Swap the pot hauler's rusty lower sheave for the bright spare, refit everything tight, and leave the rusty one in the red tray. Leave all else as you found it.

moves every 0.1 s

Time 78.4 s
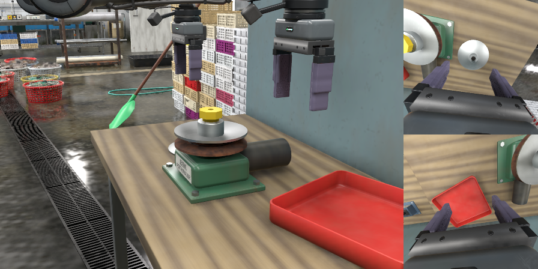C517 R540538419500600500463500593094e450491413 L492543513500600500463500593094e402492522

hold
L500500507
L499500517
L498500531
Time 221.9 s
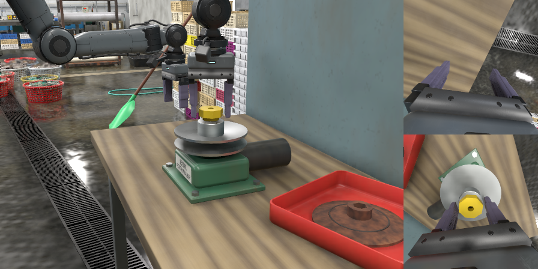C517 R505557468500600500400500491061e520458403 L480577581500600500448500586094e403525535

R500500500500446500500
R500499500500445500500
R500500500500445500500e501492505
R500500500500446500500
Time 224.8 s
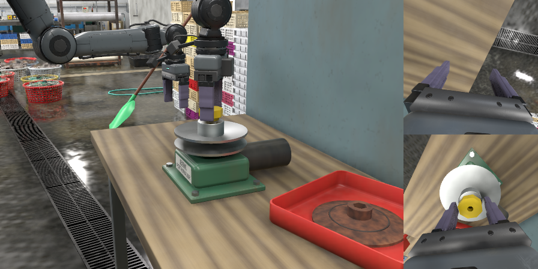C517 R506557468500600500527500596061e521444410 L480577581500600500448500586094e403525535

hold
hold
R500500501500503500500
R500500501500516500500
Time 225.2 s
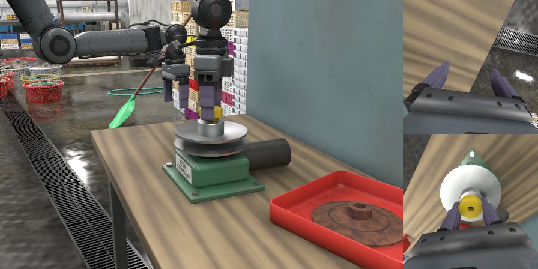C517 R505557468500600500529500596047e521444410 L480577581500600500448500586094e403525535

R500500501500531500500
R500500501500544500500
R500500501500552500500
R500500501500554500500e500507495
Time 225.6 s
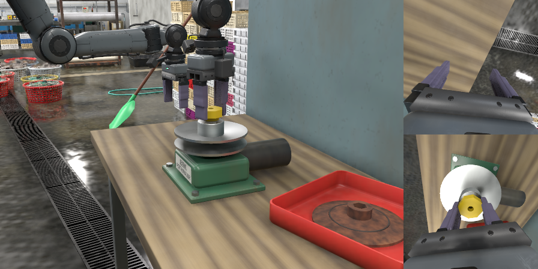C517 R505557468500600500579500561047e521448408 L480577581500600500448500586094e403525535

R500500501500554500500
R500500501500555500500
R500500501500555500500
R500500501500554500500
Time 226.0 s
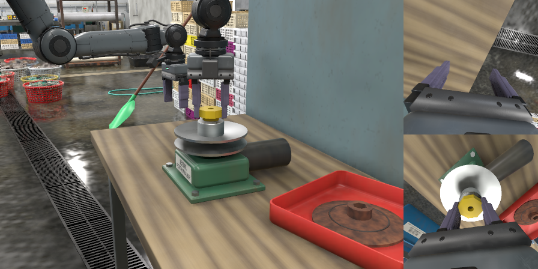C517 R505557468500600500599500483047e521452406 L480577581500600500448500586094e403525535

R501500501500554500500e499507498
R501500501500555500500
R501500501500555500500
R501500501500555500500
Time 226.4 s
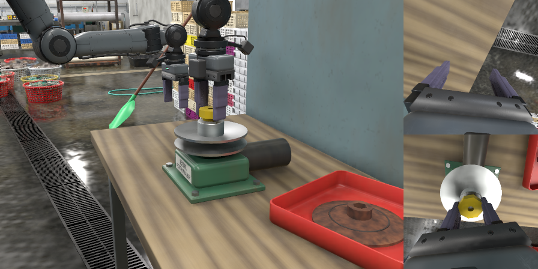C517 R505557468500600500562500422047e520456404 L480577581500600500448500586094e403525535

R501500501500555500500e499506498
R501500501500555500500
R501500500500555500500
R501500500500554500500
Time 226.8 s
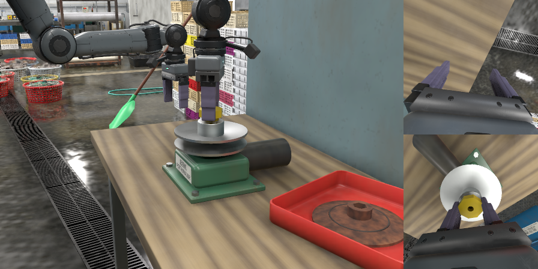C517 R505557468500600500473500404047e520460402 L480577581500600500448500586094e403525535

R501500500500554500500e499504500
R501500500500555500500e501495503
R501500500500555500500
R501500500500555500500e499504500
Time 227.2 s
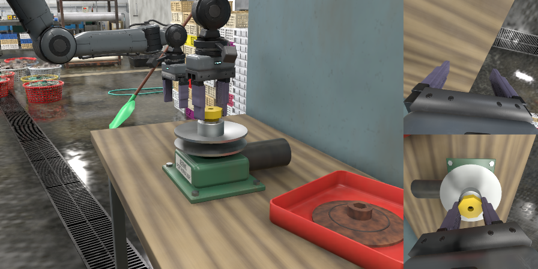C517 R505557468500600500411500455047e519460402 L480577581500600500448500586094e403525535

R501500500500555500500e500501498
R500500500500554500500e501496502
R500500500500554500500
R500500500500555500500e499505497
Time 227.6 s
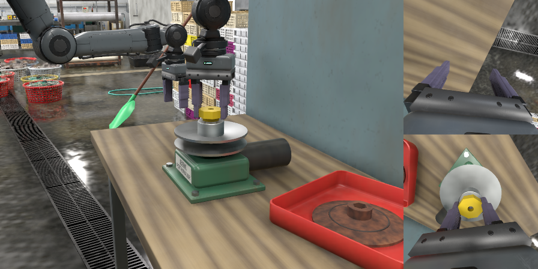C517 R505557468500600500406500535047e519460402 L481577581500600500448500586094e403525535

R500500500500553500500
R500500500500544500500
R500500500500532500500e499503500
R500500500500517500500
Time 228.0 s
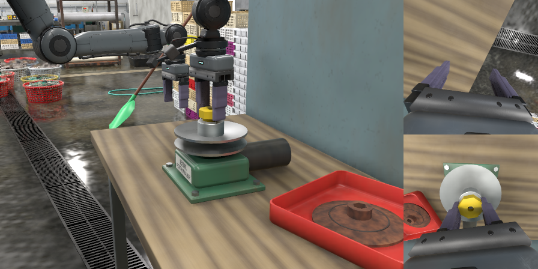C517 R505557468500600500444500583047e519463401 L480577581500600500448500586094e403525535

hold
R500500500500501500500
hold
R500500500500500500514
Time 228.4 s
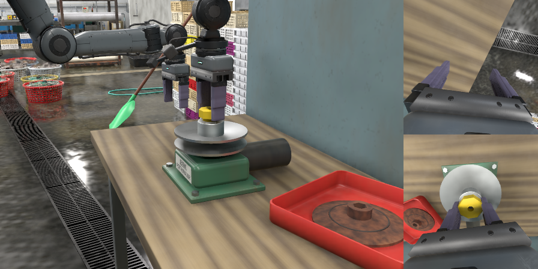C517 R505557468500600500452500588047e519463401 L480577581500600500448500586094e403524535

hold
hold
hold
R500500500500498500500
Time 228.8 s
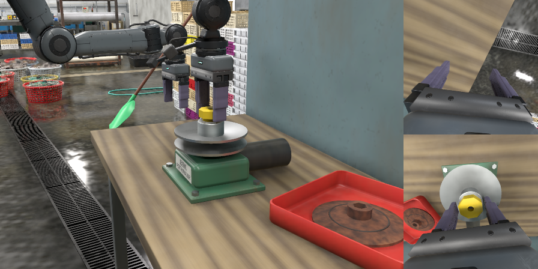C517 R505557468500600500452500588061e519463401 L480577581500600500448500586094e403524535

R500500500500485500500
R500499500500471500500
R500499500500460500500e502492502
R500500500500453500500
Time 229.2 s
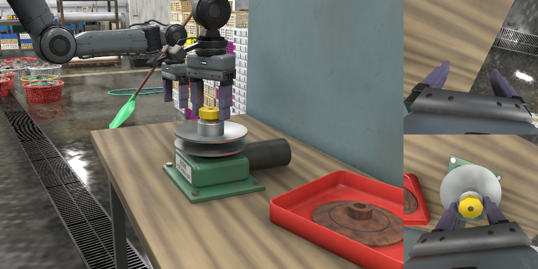C517 R506557468500600500417500555061e519461402 L480577581500600500448500586094e403525535

R500500500500450500500
R500500500500450500500
R500500500500450500500e502491503
R500500500500450500500
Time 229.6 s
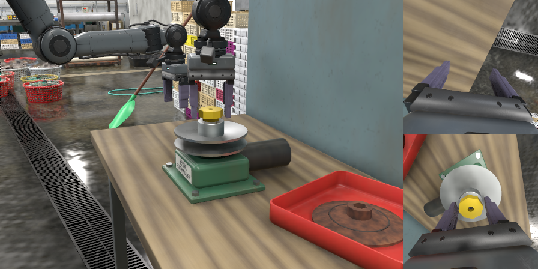C517 R505557468500600500402500482061e520458403 L480577581500600500448500586094e403525535

R500500500500450500500
R500500500500449500500
R500500500500449500500e501492506
R500500500500450500500
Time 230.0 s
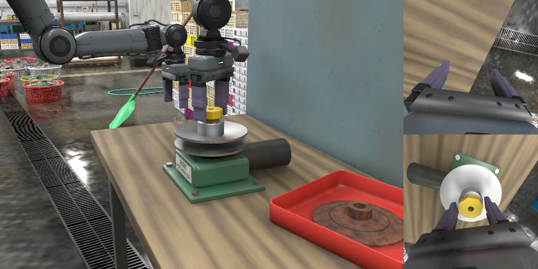C517 R505557468500600500442500418061e520455404 L480577581500600500448500586094e403525535

R500500500500450500500
R500500500500450500500e501492505
R500499500500450500500
R500500500500450500500
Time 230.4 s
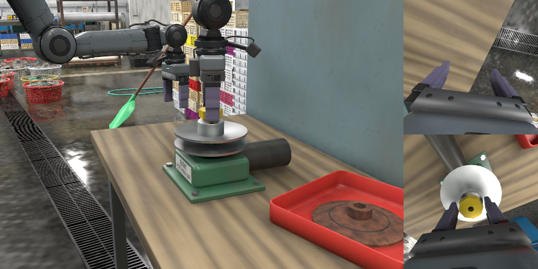C517 R505557468500600500515500401061e521452406 L481577581500600500448500586094e403525535

R500500500500450500500e501491504
R500500500500450500500
R500500500500450500500
R500500500500451500500e501491506
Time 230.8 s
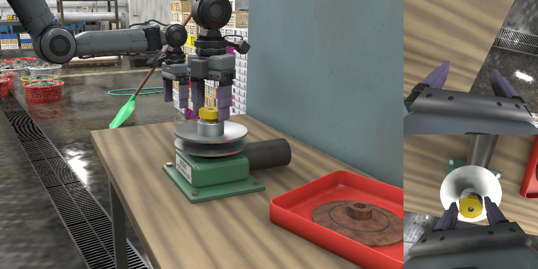C517 R505557468500600499579500439061e521448408 L480577581500600500448500586094e403525535

R500500500500459500500
R500500500501471500500
R500500500501485500500
R500500499500495500500
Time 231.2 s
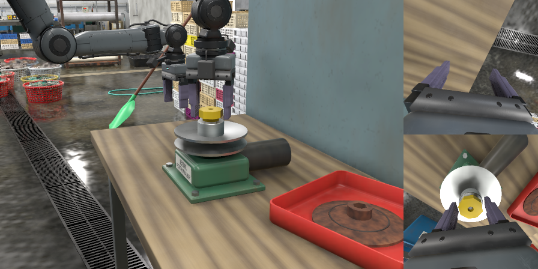C517 R505557468500600500596500472061e521446409 L480577581500600500448500586094e403524535

hold
hold
R500500500500500500476
hold
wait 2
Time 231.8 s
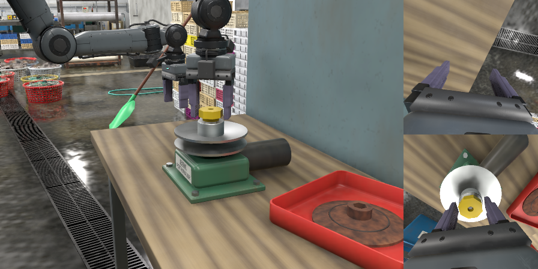C517 R505557468500600500596500472054e521446409 L480577581500600500448500586094e403524535

hold
hold
R500500500500503500500
R500500500500515500500
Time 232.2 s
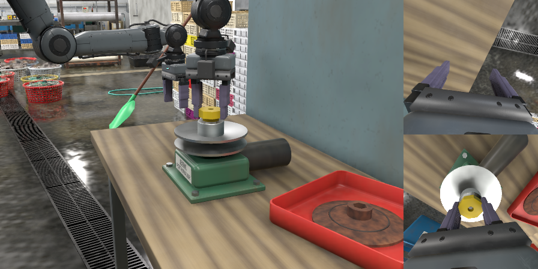C517 R505557468500600500595500467047e521446409 L480577581500600500448500586094e403524535

R500500500500529500500e500503499
R500500500500540500500
R500500500500546500500
R500500500500548500500
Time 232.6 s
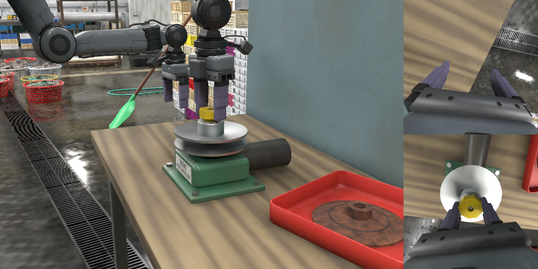C517 R505557468500600500558500418047e521449408 L481577581500600500448500586094e403524535

R500500500500549500500e500506495
R500500500500549500500
R500500500500549500500
R500500500500549500500
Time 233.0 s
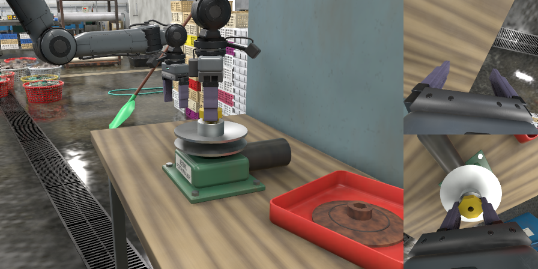C517 R505557468500600500487500401047e521452406 L480577581500600500448500586094e403525535

R500500500500550500500e499507497
R500500500500550500500
R500500500500549500500
R500500500500549500500e499507497
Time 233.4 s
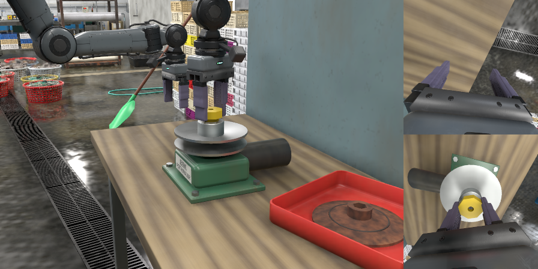C517 R505558468500600500422500437047e520456404 L480577581500600500448500586094e403525535

R500500500500548500500
R500500501500543500500
R500500501500538500500e500502498
R500500501500531500500
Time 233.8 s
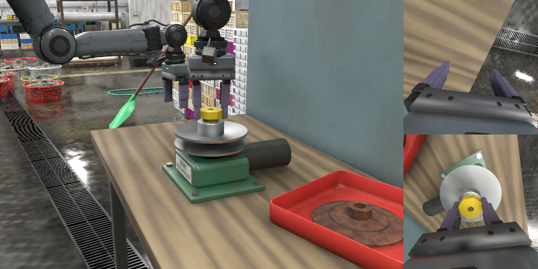C517 R505558468500600500400500494047e520458403 L480577581500600500448500586094e403525535

R500500500500526500500
R500500500500522500500
R500500500500517500500
R500500500500510500500
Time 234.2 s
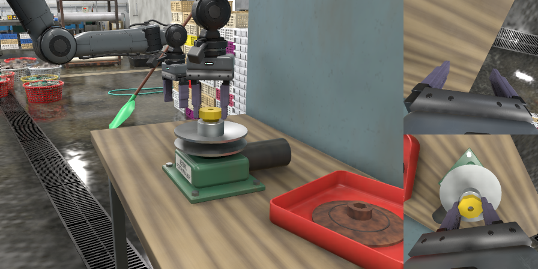C517 R505558468500600500402500518048e520460403 L480577581500600500448500586094e403525535

R500500500500507500500
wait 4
R500500499
hold
hold
hold
R500500499500504500532
hold
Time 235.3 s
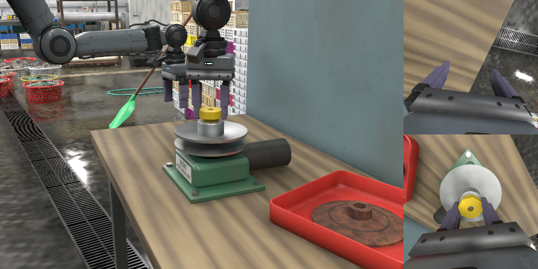C517 R505558468500600500402500520048e520460403 L480577581500600500448500586094e403525535

hold
hold
hold
hold
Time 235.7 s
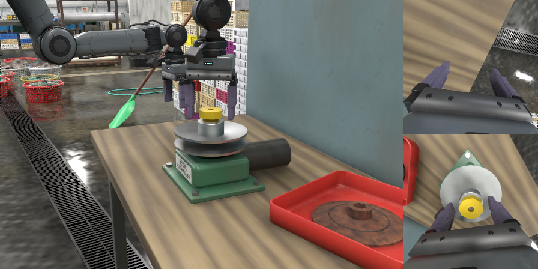C517 R505558468500600500402500522080e520460402 L481577581500600500448500586094e403525535

hold
hold
R500495500
R500485500e501490499
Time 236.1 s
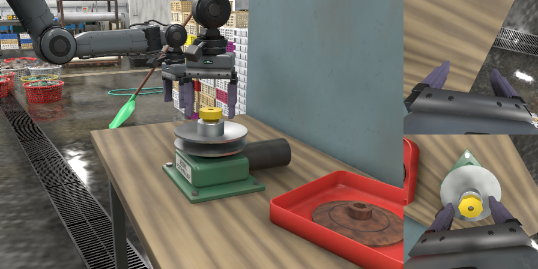C517 R505556468500600500403500523080e520459402 L480577581500600500448500586094e403525535

R500473501e503474499
R499462502e503464501
R494459510e503457511
R487464521e502462526
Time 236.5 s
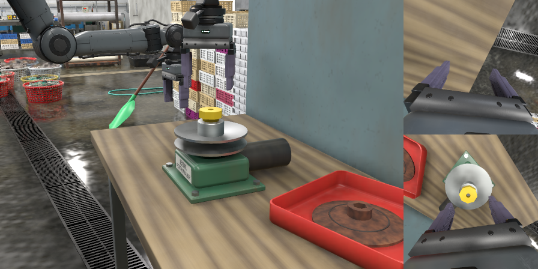C517 R503540471500600500403500523080e521445404 L481577581500600500448500586094e403524535

R481474531e502474534
R477484536e500478542
R480490532e498483539
R486494523e498492526
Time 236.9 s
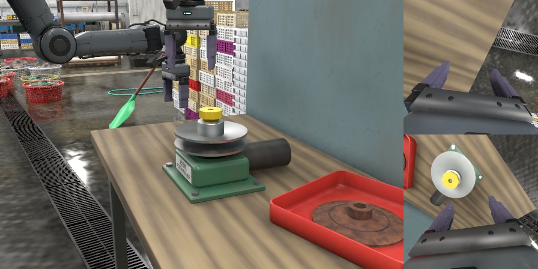C517 R494533484500600500403500523080e520435421 L480577581500600500448500586094e403525535

R491497513e499499514
Re500500504
hold
hold
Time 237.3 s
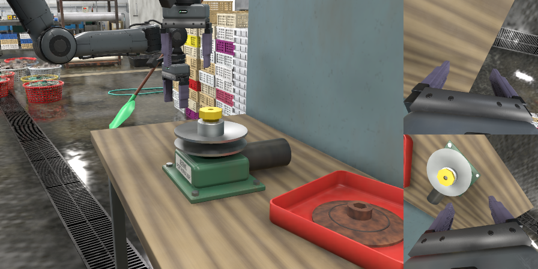C517 R492533486500600500403500523080e519435425 L480577581500600500448500586094e403525535

hold
hold
hold
hold
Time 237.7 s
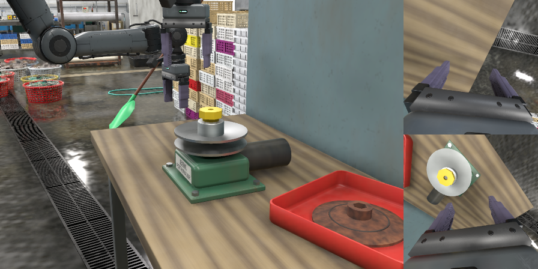C517 R492533486500600500403500523080e519435425 L480577581500600500448500586094e403525535

hold
hold
hold
hold
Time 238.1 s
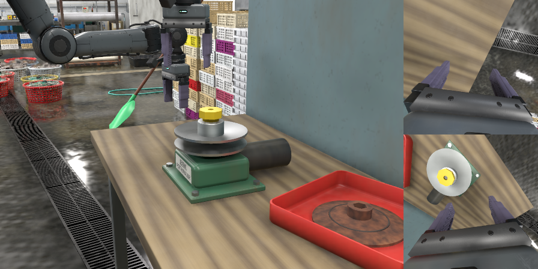C517 R492533486500600500403500523080e519435425 L480577581500600500448500586094e403525535

done
